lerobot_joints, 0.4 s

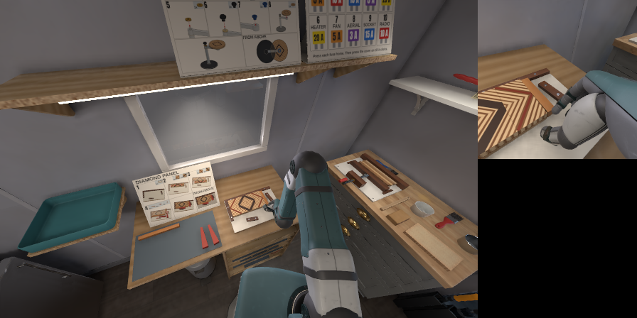R joints -11 62 123 -51 49, 523 122 64, 20 50 -85, 90 -44 -5, 13, tips 15 27 124, 15 67 125, 7 44 74. Torso joints 838. Base. Camera 20 190 943, 69 15 -70, 21 -98 0
{"j1.pos": -10.6, "j2.pos": 62.5, "j3.pos": 123.2, "j4.pos": -50.7, "j5.pos": 48.7, "grip.pos": 14, "thumb_x.pos": 15.3, "thumb_y.pos": 26.9, "thumb_z.pos": 124.0, "index_x.pos": 15.4, "index_y.pos": 66.9, "index_z.pos": 125.3, "middle_x.pos": 6.7, "middle_y.pos": 43.8, "middle_z.pos": 74.0, "t1.pos": 837.7, "forward.pos": 0.0, "left.pos": 0.0, "turn_left.pos": 0.0}

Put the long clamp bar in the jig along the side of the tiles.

{"j1.pos": -20.3, "j2.pos": 58.7, "j3.pos": 126.7, "j4.pos": -51.4, "j5.pos": 47.1, "grip.pos": 14, "thumb_x.pos": 15.4, "thumb_y.pos": 27.2, "thumb_z.pos": 124.0, "index_x.pos": 15.4, "index_y.pos": 66.1, "index_z.pos": 125.2, "middle_x.pos": 6.7, "middle_y.pos": 43.9, "middle_z.pos": 74.2, "t1.pos": 837.7, "forward.pos": 0.0, "left.pos": 0.0, "turn_left.pos": 0.0}
